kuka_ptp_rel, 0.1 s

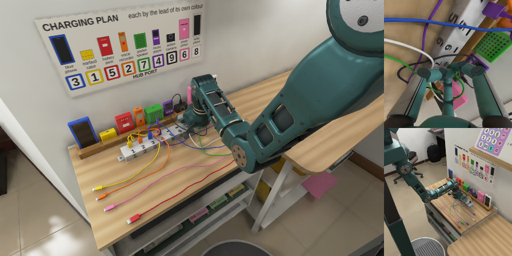R joints 9 13 90 -1 -100 -11, 553 -59 50, 68 0 -74, 74 4 68, 6, tips 0 5 142, 13 7 152, -12 7 152. Torso joints 752. Base. Camera 10 283 592, 61 -42 -67, -55 -83 1

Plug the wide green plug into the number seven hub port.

PTP_REL {A1 -0.08, A2 0.00, A3 -0.27, A4 0.00, A5 0.27, A6 0.08}
GRIP(19.7)
